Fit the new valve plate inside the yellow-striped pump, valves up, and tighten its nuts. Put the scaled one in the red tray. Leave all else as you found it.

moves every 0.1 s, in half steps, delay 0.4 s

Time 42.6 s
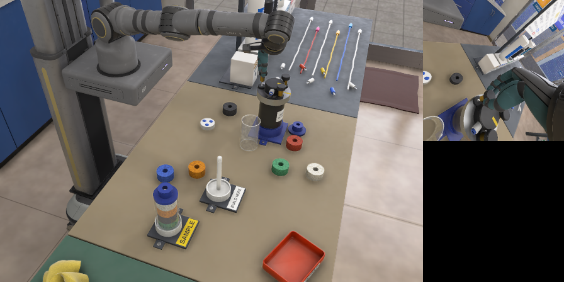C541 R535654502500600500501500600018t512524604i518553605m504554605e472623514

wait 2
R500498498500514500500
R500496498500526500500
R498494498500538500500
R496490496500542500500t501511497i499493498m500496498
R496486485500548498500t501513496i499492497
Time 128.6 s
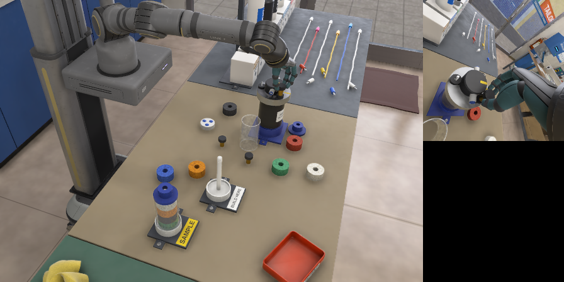C541 R548658489500600500579500561022t513521605i518556605m503555605e456614500

R498500500498640498500
R500496498498640496500e544456626
R502492498496640496500
R504492500496642498500t504501500
R506494501496642500500
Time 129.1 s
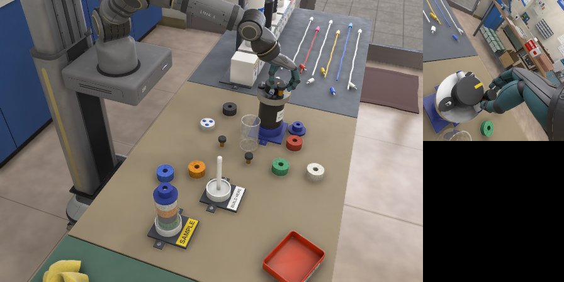C541 R548659490497600500599503488032t513517605i518561605m503561605e449594510

R504496500496640500500
R502500502496622502500
R502502504498598502500t499500500
R500502504498560502500
hold
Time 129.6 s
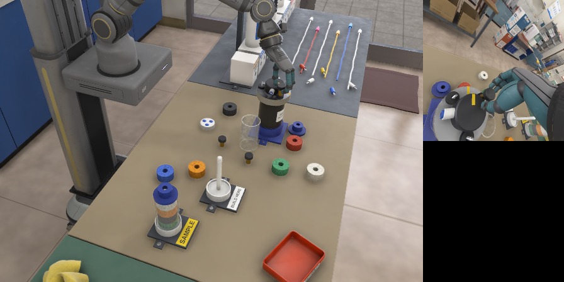C541 R548658489500600502542502409032t513517605i518562605m503562605e461591531

hold
R498500500500502502500
hold
hold
R500500500
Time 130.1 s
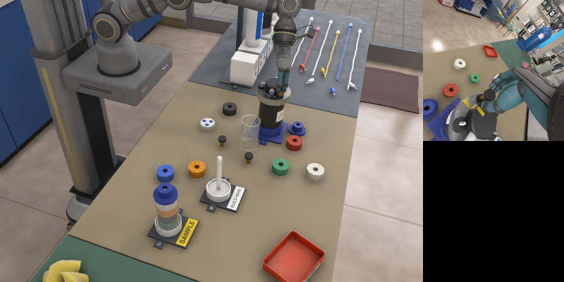C541 R548658489500600500479500402032t512517605i518562605m503562605e474608534

hold
Rt500505500i499496500m500495500
hold
Rt500505500i500496500m500495500
R500498500500498498500t500505500i500496500m500495500
Rt500504500i500496500m500495500
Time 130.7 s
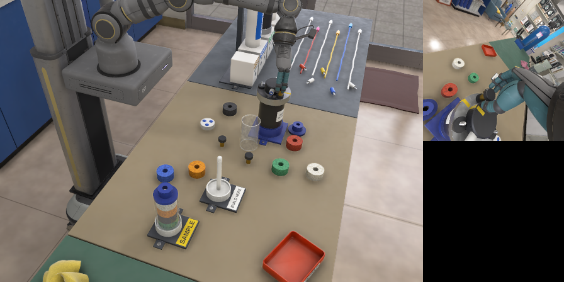C541 R548658490500600500478500402032t512517605i518562605m503562605e475609534

R500498500500496498500t500504500i500498500m500495500
R498498500500490500500t501503499m500499499
R498500500502480500500t501508497i500495498m500498498
R500498500502458500500t501514495i500491497m500496497
R500498498500426500500
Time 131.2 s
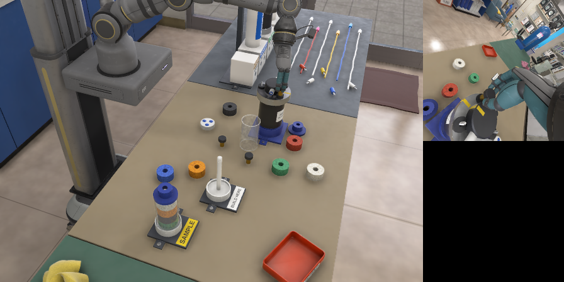C541 R548658490500600500479500402020t512523605i518557605m503555606e475608534

R500498498500398500500i499491498m501495499e426410480
R498498500500382500500t501513496
R498498500500378498500t501511497i499494499m501496499
R498498500500376498500t501513496i500493498
R500500500502376498500i500492498m500495498
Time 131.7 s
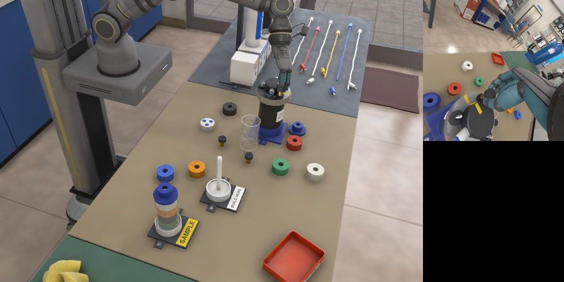C541 R548658490500600500508500400018t513525604i518555605m503555604e470600534

R500500500500376500500t501513496
R500500500500376500500
R502498500500376498500
R502498498502376498500e485596382
R502496498504376498500
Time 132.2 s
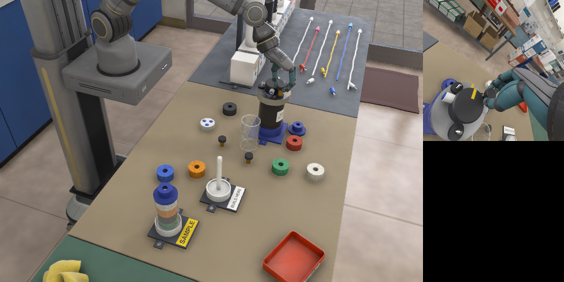C541 R548658490499600501582501443018t512525604i518556605m503555605e454588525

R500498498504384498500
R500498498502398498500
R500500500502424498500
R500500500502456500500
Rt500515495m500498499
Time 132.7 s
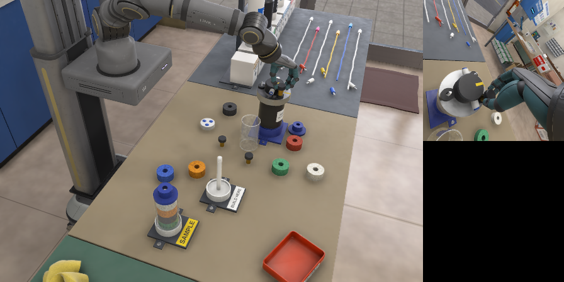C541 R548658490499600499596501528018t512524604i518554605m503554605e448601503

R500500502502494502500
hold
hold
Rt499511497i499495498
R500500502500502502500t500504500i500498500m500499500
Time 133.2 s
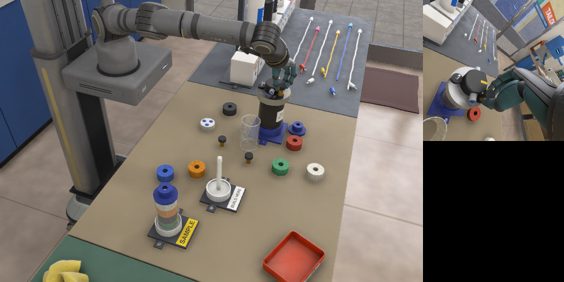C541 R548658489501600500576500565018t514524604i518554605m503553605e458615501

R500500502500506502500t500499500i500501500m500501500
R500500502500512502500t500499500i500501500m500502500
R500500500500530500500t500499500i500502500m500502500
R500500500500552500500t500499500i500503500m500503500
R500500502502586500500t500496499i500505500m500505500
R500500502502614502500t500496499m500505500
